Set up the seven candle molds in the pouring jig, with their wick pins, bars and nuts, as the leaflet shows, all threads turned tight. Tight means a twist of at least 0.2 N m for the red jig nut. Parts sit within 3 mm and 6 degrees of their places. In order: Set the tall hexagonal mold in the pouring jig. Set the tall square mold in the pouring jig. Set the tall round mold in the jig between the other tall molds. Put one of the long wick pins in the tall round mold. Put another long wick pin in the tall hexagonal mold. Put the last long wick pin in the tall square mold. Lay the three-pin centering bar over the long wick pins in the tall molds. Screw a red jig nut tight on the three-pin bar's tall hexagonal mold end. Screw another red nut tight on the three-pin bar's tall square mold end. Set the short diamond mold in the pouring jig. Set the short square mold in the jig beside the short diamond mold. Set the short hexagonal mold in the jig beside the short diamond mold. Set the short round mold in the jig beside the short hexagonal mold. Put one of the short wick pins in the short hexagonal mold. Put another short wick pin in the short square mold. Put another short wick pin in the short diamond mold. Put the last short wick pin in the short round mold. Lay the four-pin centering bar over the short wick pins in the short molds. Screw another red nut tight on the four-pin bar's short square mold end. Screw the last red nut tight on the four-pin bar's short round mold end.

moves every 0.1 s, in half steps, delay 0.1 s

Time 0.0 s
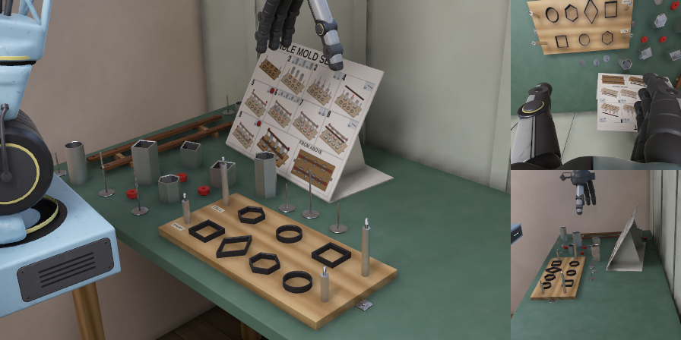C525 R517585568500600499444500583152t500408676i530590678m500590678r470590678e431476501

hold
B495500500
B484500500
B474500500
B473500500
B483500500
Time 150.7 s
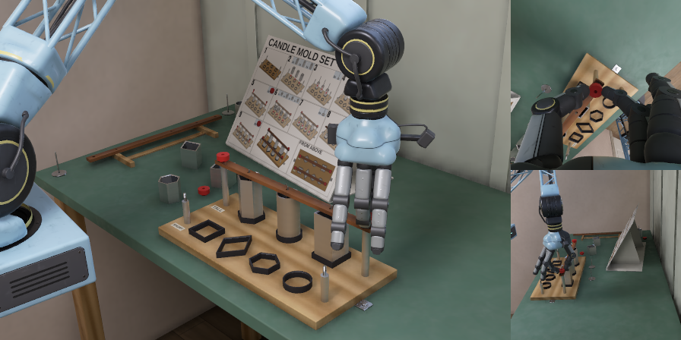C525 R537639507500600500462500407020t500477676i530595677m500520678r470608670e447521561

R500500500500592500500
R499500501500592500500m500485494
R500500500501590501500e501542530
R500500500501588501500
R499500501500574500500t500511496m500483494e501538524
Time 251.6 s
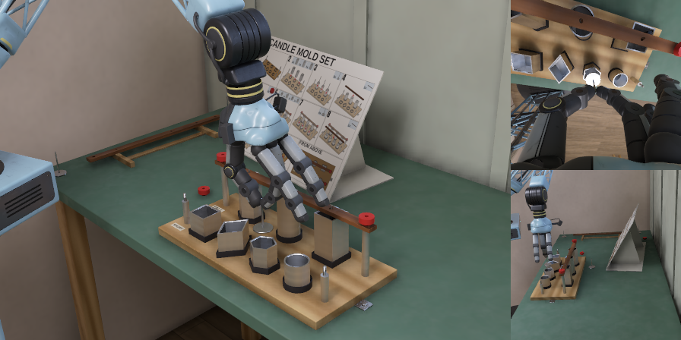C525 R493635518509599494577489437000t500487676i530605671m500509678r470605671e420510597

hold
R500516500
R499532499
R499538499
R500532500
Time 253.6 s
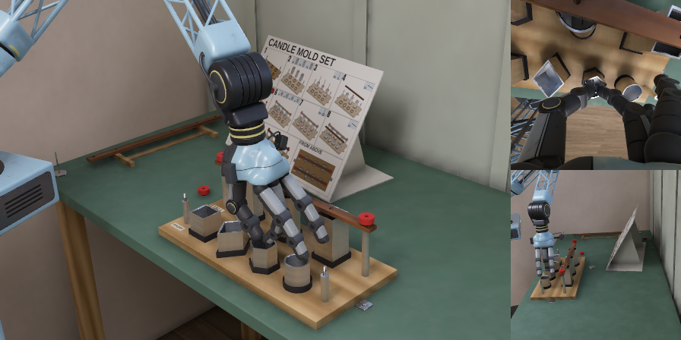C525 R493653518508599493577489437003t500485676i530606671m500511678r470605671e429517597

Rm500502500
R500496500t500499500i500504497r500504497
R502476504t500496500i500509494m500504500r500509494
R504454514i500513491r500513491
R509438546t500498500i500512492r500512491e446484530
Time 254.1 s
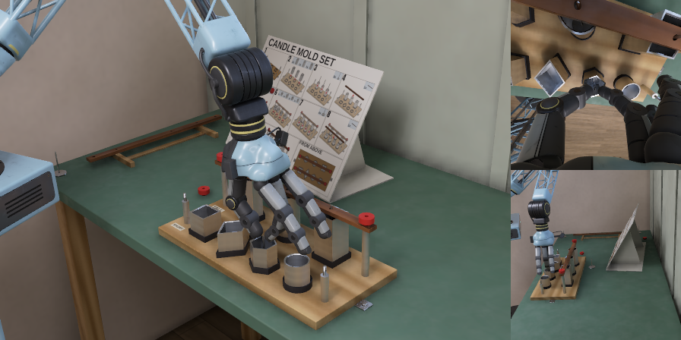C525 R494650519509599493577489437009t500482676i530611667m500515678r470611667e428516597

R517436580i500510493r500510492e433494547
R522440604i500506495e428500556
R524444611r500504497e432506551
R525458615i500503497e442514550
R526478621r500501499e454522548
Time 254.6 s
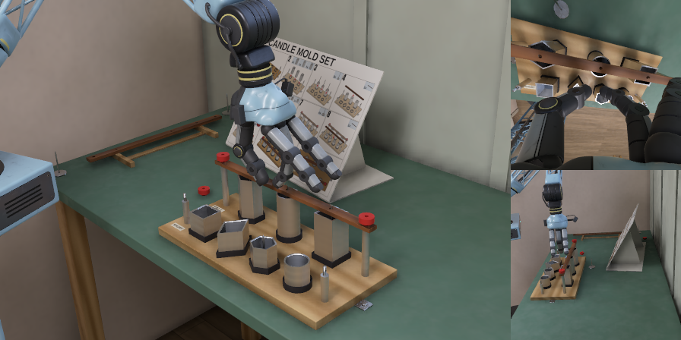C525 R499634541509599493577489437013t500481676i530622659m500517678r470624657e411513607

R526512618e473534548
R524542614i500504496e488546546
R524564605e499552543
R522568595e503552538
R515556573503500500500e504542528
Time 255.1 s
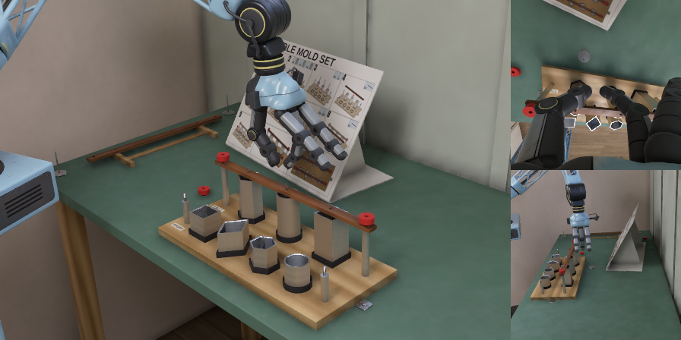C525 R505642570508599492577489437013t500481676i530622659m500517678r470624657e404523620

R511540550
R504520525
hold
R500500500
hold
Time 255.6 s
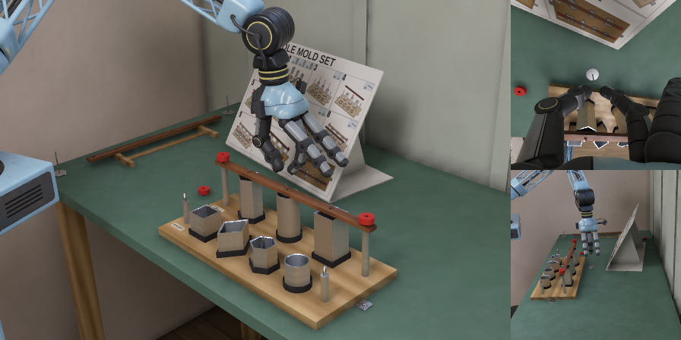C525 R507649580508599493577489437013t500481676i530622659m500517678r470624657e405530625

R501502499
R500512497
R500522497
R500534497
R499542499
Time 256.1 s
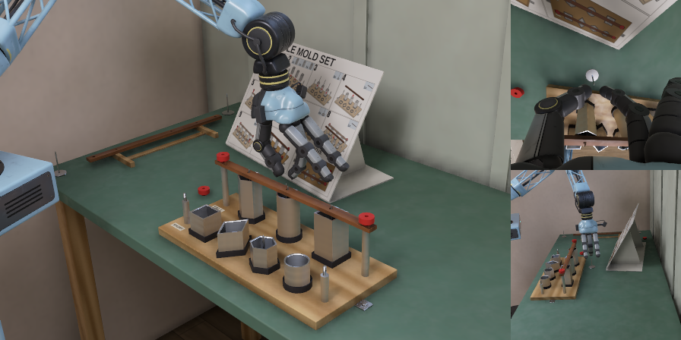C525 R507652579508599494577490437013t500481676i530622659m500517678r470624657e406531625

R500538500e512522508
R500528500
R500514500
hold
R500500500
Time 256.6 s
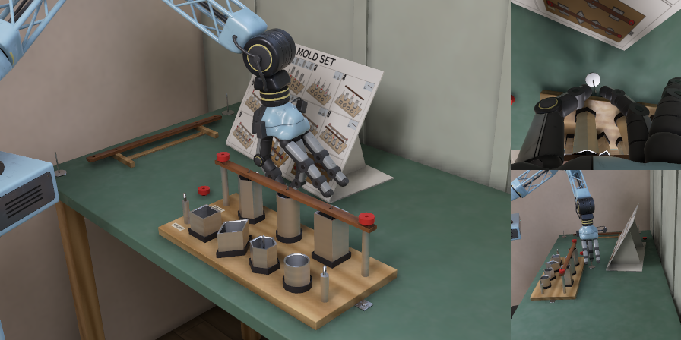C525 R507660579508599494577490437013t500481676i530622659m500517678r470624657e409535626

hold
Rt500502500i500503498m500497500
Rt500505500m500494500
Rt500505500
Rt500505500m500494500
Rt500505500m500494500
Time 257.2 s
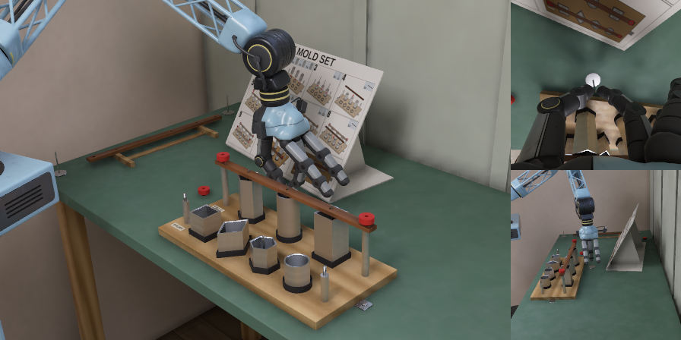C525 R507660579508599494577490437004t500485676i530624657m500512679r470624657e409535626

Rt500505500
Rt500502499i500499501m500496498r500499501
Rt500503498i500494505m500493496r500495504
Ri500493506r500493506
Rt500506498i500492506m500492497r500492506
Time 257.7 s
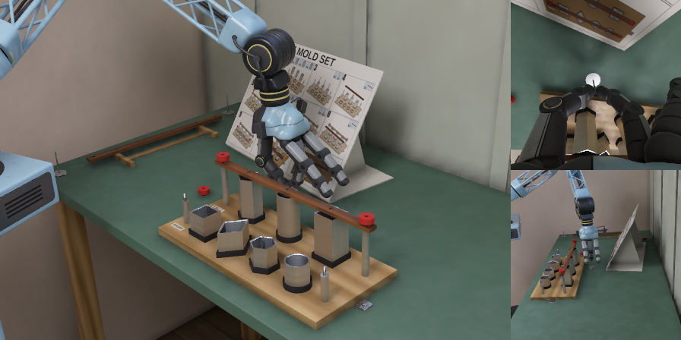C525 R507660579508599494577490437000t500486676i530621660m500509678r470622659e409535626

Ri500492506r500493506
Ri500492506r500492505
Ri500492505r500492505
R500496500i500493505m500491497r500492505
R499474499
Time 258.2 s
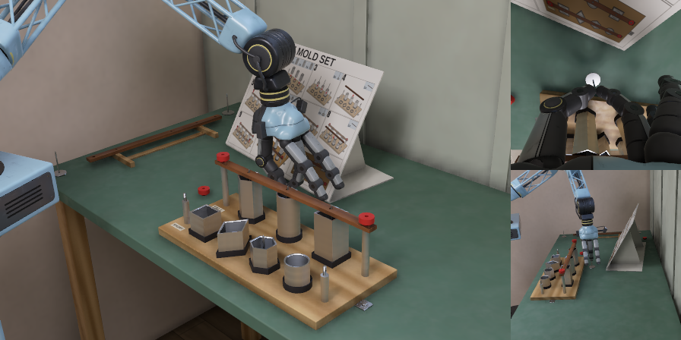C525 R507660579508599494577490437000t500487676i530609668m500510679r470609668e409535626

R496446496
R487410491e463454488
R477388484e448442483
R465380476e441434476
R454384467e436434472
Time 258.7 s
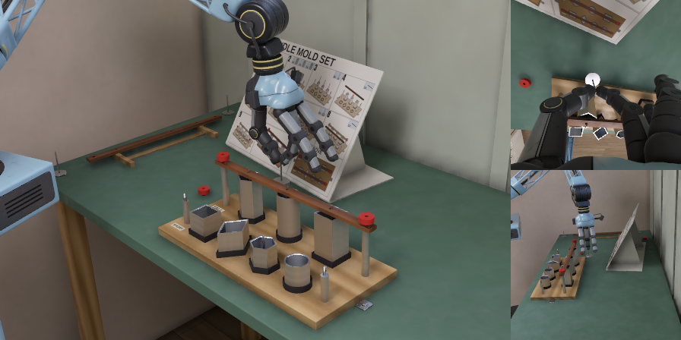C525 R503639577509599494577489437000t500487676i530606671m500509679r470606670e401526623

R435402452e432436471
R416428440e429440468
R405472430e436452472
R400516428e451464477
R406552434e472476483
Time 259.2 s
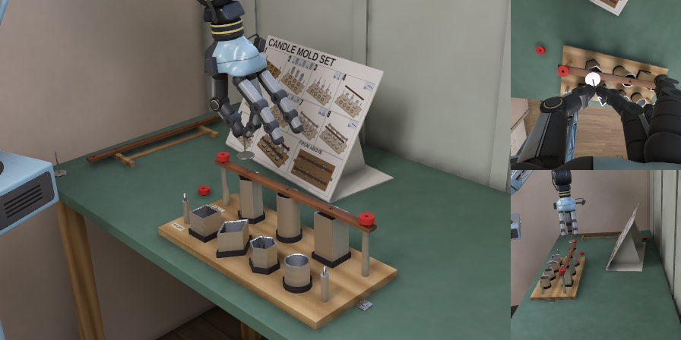C525 R484622562509599494577489437000t500487676i530606671m500509679r470606670e383509615

R416566440e491484486
R434560451
R453542465
R475522483
R491508495
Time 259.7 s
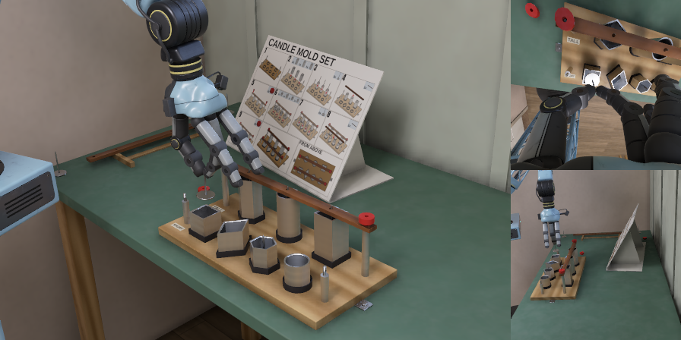C525 R466635550509599494577490437000t500487676i530606671m500509679r470606671e380503610

hold
hold
R500516500
R500532497
R501536496
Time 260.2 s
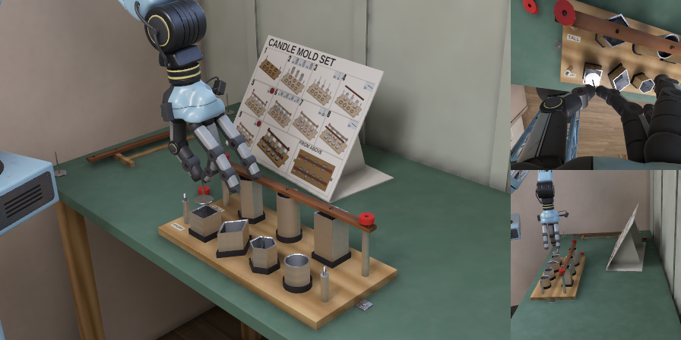C525 R466638550508599494577490437000t500487676i530606671m500509679r470606671e381504610

R500530497
R499534499e526512504
R499544501e531516507
R500548500e536516505
R500544500e533514503
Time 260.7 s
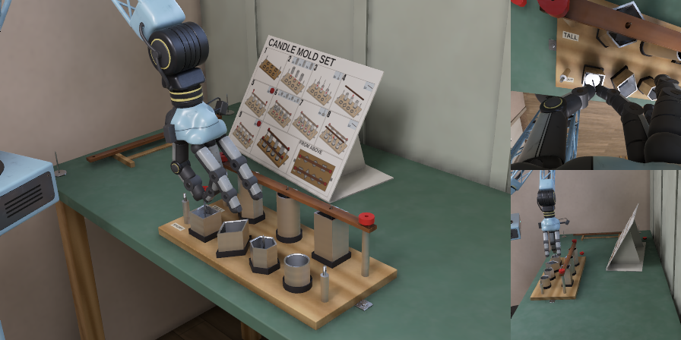C525 R466648550508599494577490437000t500487676i530606671m500509679r470606671e389507611

R500526500
hold
hold
hold
R500500500t500504498m500493497
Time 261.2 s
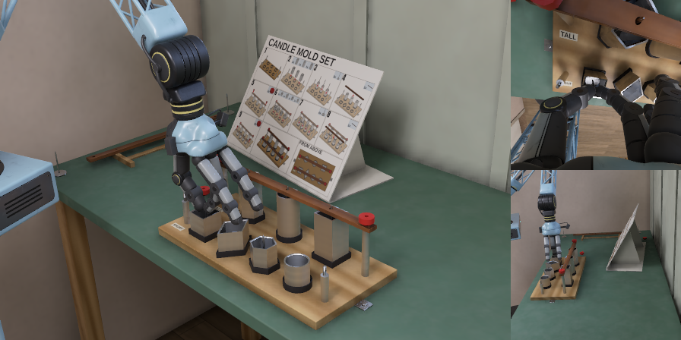C525 R466653549508599494577490437000t500487676i530606671m500509679r470606671e394509611

Rt500501499m500498499
Rt500499500m500501500
hold
Rt500499500m500501500
R500500500t500499500
Rt500497500m500503500
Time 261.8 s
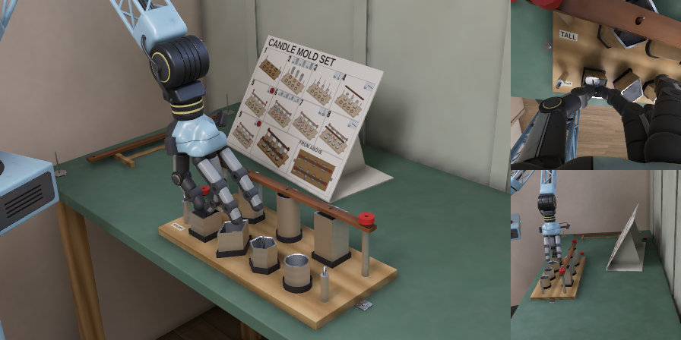C525 R466653549508599494577490437002t500486676i530606671m500511679r470606671e394509611

Rt500496500i500506496m500505499r500506496
Ri500512492m500504499r500512492
R499488501t500499499i500513490m500501499r500513491
R493466505t500496500i500511491m500503500r500511492
R481450515t500497500i500505496m500502500r500508494e440468486
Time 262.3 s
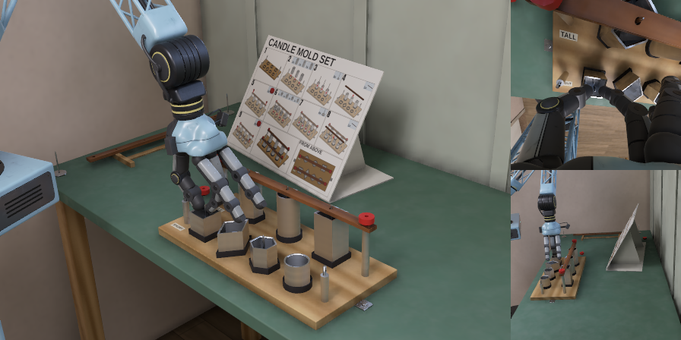C525 R466652550508599494577490437009t500482676i530617663m500515678r470616664e393508611

R461454534t500499500i500509492r500505496e420446463
R446464551i500508493e408432441
R432476563i500505496r500500499e407432429
R424490572r500503497e416440426
R418502582e427448426
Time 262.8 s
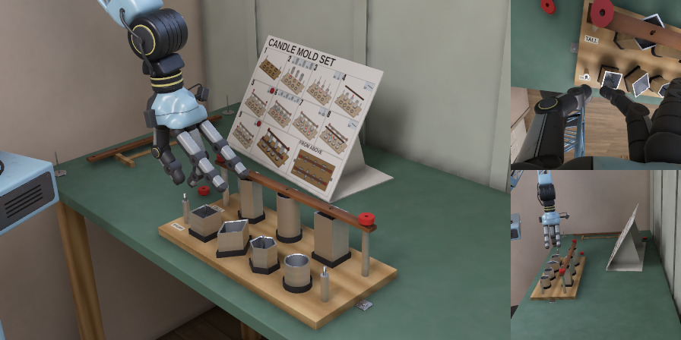C525 R455642559509599494577489437013t500480676i530624657m500517678r470622660e372494600

R414508589r500503497e437456427
R411508595r500505496e447464433
R411508598e459472441
R410510596e472476448
R407510591r500503497e481480450
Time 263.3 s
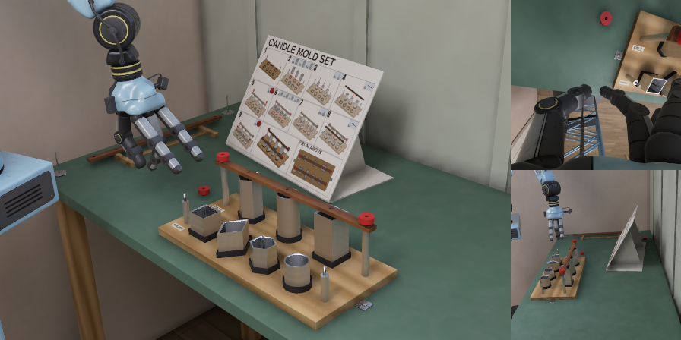C525 R433643583509599493577488437013t500480676i530625657m500517678r470623659e355483583

R401508586e485484454
R396508582e486488465
R395508580502500504500e471498487
R399508584e455510508
R402508590
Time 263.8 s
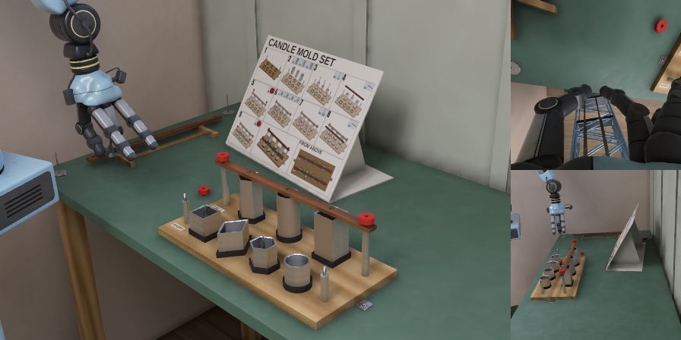C525 R407646606509599493577488437013t500480676i530625657m500517678r470623659e347481575

R404510591
R405510590
R408510587
R415508579
R435506563
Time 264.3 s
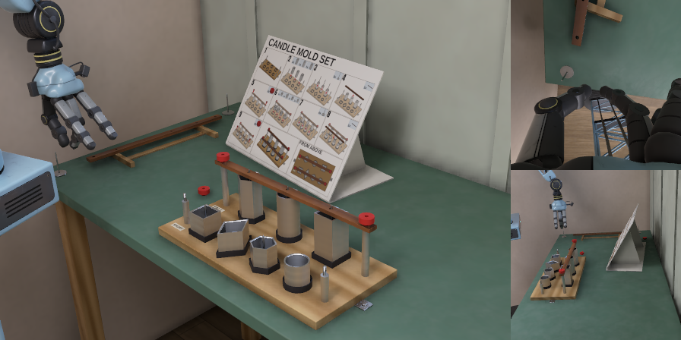C525 R382648629509599493577488437013t500480676i530625657m500517678r470623659e330487581

R457504542
R483502519
hold
hold
hold
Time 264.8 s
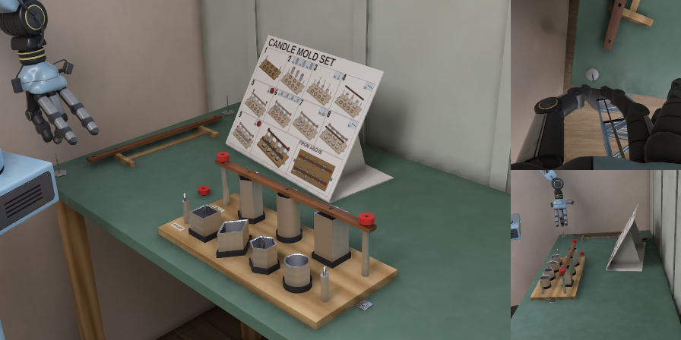C525 R371649638509599493577489437013t500480676i530625657m500517678r470623659e324490583

hold
R501520499
R501540499
R501550499
R501546499
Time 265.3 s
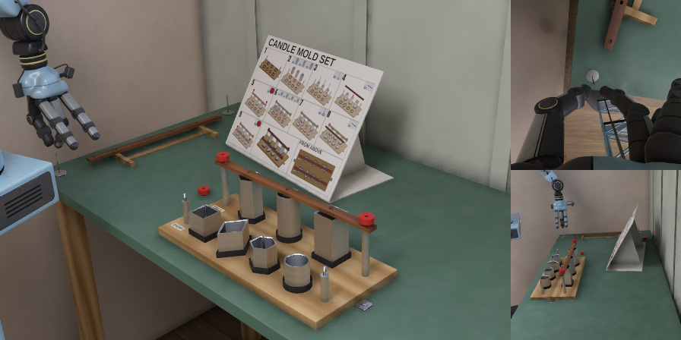C525 R372653638508599493577489437013t500480676i530625657m500517678r470623659e324492587

R500528497
hold
hold
hold
Rt500502500m500497500r500502498
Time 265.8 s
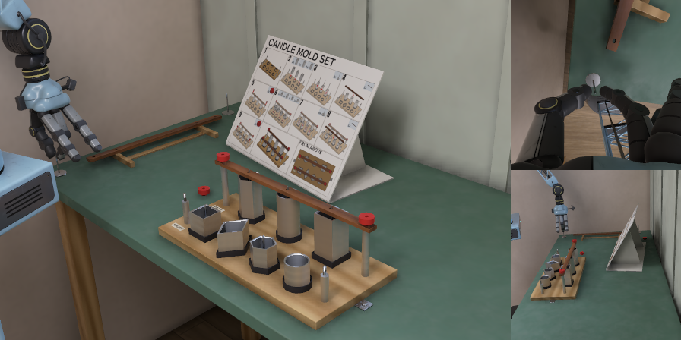C525 R372660638508599494577490437013t500480676i530625657m500517678r470623659e325495592

Rt500505500m500494500
Rt500505500
Rt500505500m500494500
Rt500505500m500494500
Rt500505500
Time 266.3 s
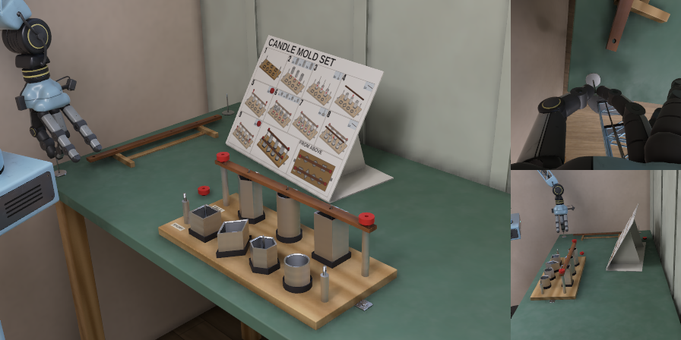C525 R372660638508599494577490437002t500485676i530625657m500511679r470622660e325495592

Rt500502499i500499501m500496498
Rt500503498i500495505m500493496r500499501
Ri500493506r500496503
Rt500506498i500492506m500492497r500495504
Ri500495504r500495504
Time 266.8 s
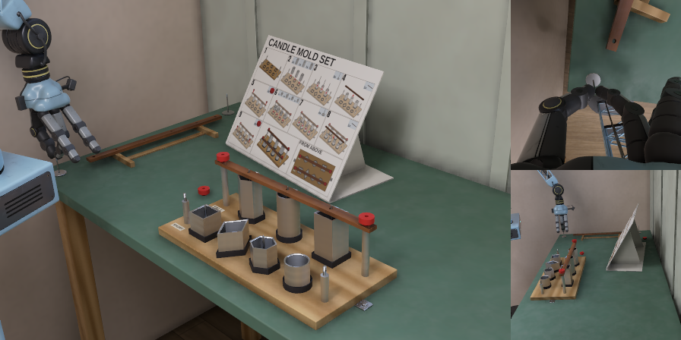C525 R372660638508599494577490437000t500486676i530618663m500509678r470619662e325495592

Ri500499501r500494504
hold
R501496499
R510480492i500500499r500495503
R520462481i500499500r500494504
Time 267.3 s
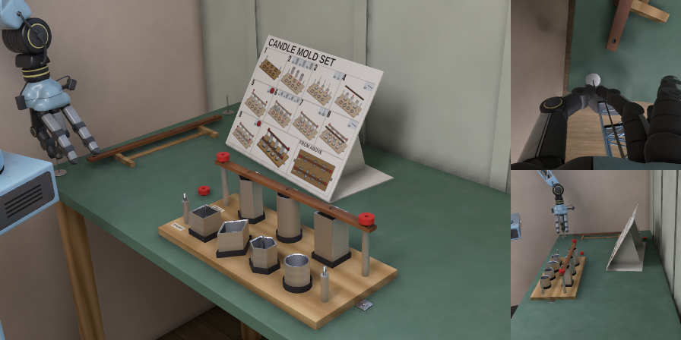C525 R372659638508599494577490437000t500487676i530614666m500509679r470611667e325495592

R546458455
R572466433i500494504
R587472419
R591472415
R589472414
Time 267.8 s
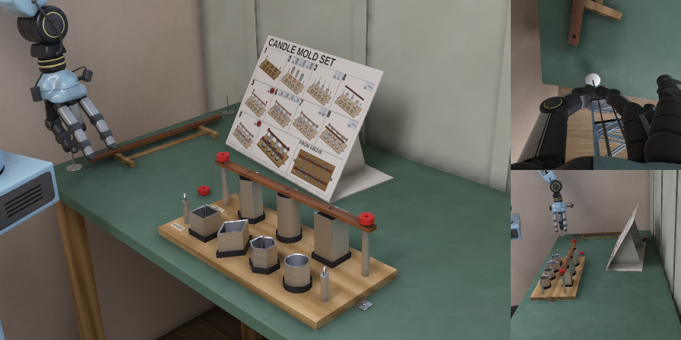C525 R387650623508600494577490437000t500487676i530608669m500509679r470606671e335486581

R591474415
R594474418e548480465
R598474422
R600474426
R600474426
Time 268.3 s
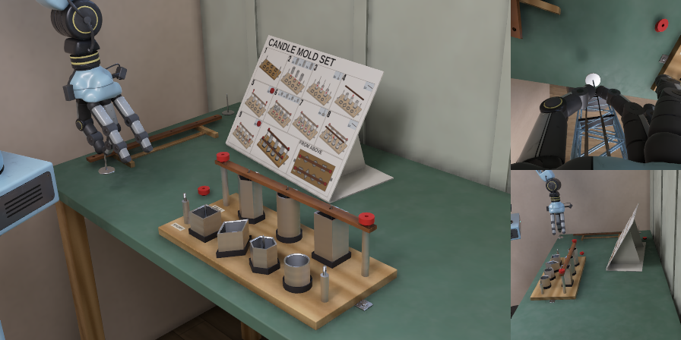C525 R412643601507600494577491437000t500487676i530607670m500509679r470606671e351478570

R598472422
R592472416
R588472409
R583474405
R583474405
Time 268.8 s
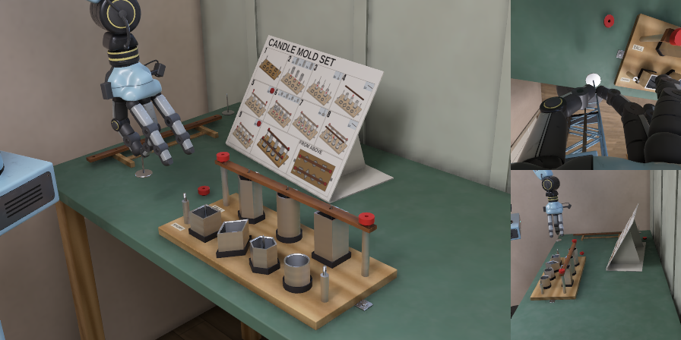C525 R435635579507600495577491437000t500487676i530607670m500509679r470606671e364475559

R582474407497500497500
R583480411e524508524
R585488418e527518568
R580498430e538526586
R573502434e548530581
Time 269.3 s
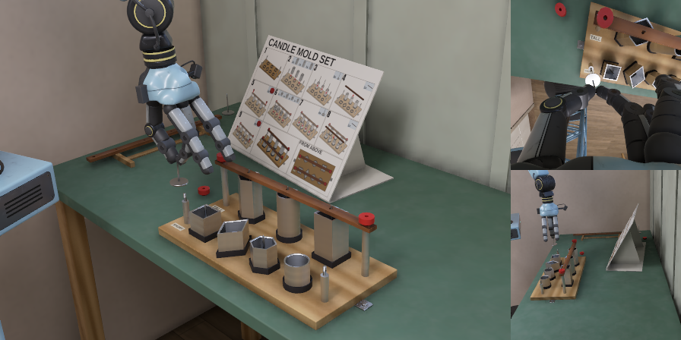C525 R456630557507600494577491437000t500487676i530607670m500509679r470606671e372475559

R569506436e556534575
R564510439e564536566
R564516442e571538559
R558518445e570536542
R550516451e563522511
